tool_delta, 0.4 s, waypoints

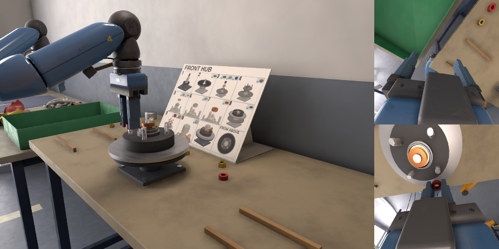R -143 184 698, -1 100 0, 64 0 -77, 24. L -546 155 1172, 6 99 14, 91 0 -41, 94. Base. Camera 341, -1 26 96, 100 2 0

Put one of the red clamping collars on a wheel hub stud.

R562504481500501529476 L501500500 B500500500
